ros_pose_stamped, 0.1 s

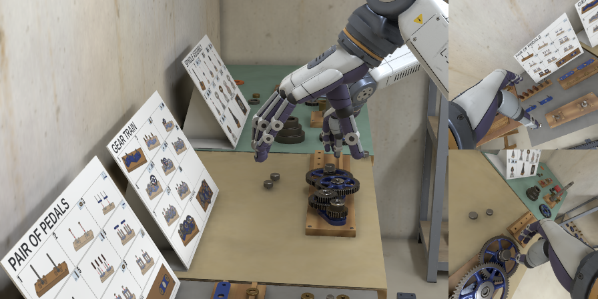R 399 -538 111, 0 0 -100, 30 -95 0, 30, tips 15 24 125, 24 69 126, 6 69 126, -10 40 66, -22 39 60. L 441 337 417, 0 0 -100, -100 0 0, 96, tips 15 12 123, 21 -106 124, 4 -106 125, -13 -107 122, -28 -104 102. Base. Camera 422 1222 727, 13 -93 -33, -99 -14 -2
right_pose: {position: {x: 0.3990, y: -0.5383, z: 0.1110}, orientation: {x: -0.988, y: -0.151, z: 0.001, w: 0.001}}
right_gripper: {position: 0.0297}
right_thumb: {thumb_x: 0.0146, thumb_y: 0.0244, thumb_z: 0.1245}
right_index: {index_x: 0.0241, index_y: 0.0692, index_z: 0.1256}
right_middle: {middle_x: 0.0062, middle_y: 0.0691, middle_z: 0.1255}
right_ring: {ring_x: -0.0098, ring_y: 0.0404, ring_z: 0.0662}
right_little: {little_x: -0.0217, little_y: 0.0389, little_z: 0.0599}
left_pose: {position: {x: 0.4406, y: 0.3372, z: 0.4173}, orientation: {x: 0.707, y: -0.707, z: 0.000, w: 0.001}}
left_gripper: {position: 0.0960}
left_thumb: {thumb_x: 0.0151, thumb_y: 0.0120, thumb_z: 0.1231}
left_index: {index_x: 0.0211, index_y: -0.1057, index_z: 0.1242}
left_middle: {middle_x: 0.0040, middle_y: -0.1062, middle_z: 0.1253}
left_ring: {ring_x: -0.0125, ring_y: -0.1069, ring_z: 0.1215}
left_little: {little_x: -0.0281, little_y: -0.1044, little_z: 0.1022}
base: {forward: 0.0000, left: 0.0000, turn_left: 0.000}

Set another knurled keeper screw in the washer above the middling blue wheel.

right_pose: {position: {x: 0.3850, y: -0.5752, z: 0.1086}, orientation: {x: -0.972, y: -0.235, z: 0.001, w: 0.001}}
right_gripper: {position: 0.0301}
right_thumb: {thumb_x: 0.0147, thumb_y: 0.0243, thumb_z: 0.1245}
right_index: {index_x: 0.0234, index_y: 0.0696, index_z: 0.1254}
right_middle: {middle_x: 0.0062, middle_y: 0.0690, middle_z: 0.1256}
right_little: {little_x: -0.0215, little_y: 0.0389, little_z: 0.0600}
left_pose: {position: {x: 0.4400, y: 0.3370, z: 0.4173}, orientation: {x: 0.707, y: -0.707, z: 0.000, w: 0.000}}
base: {forward: 0.0000, left: -0.0001, turn_left: 0.000}
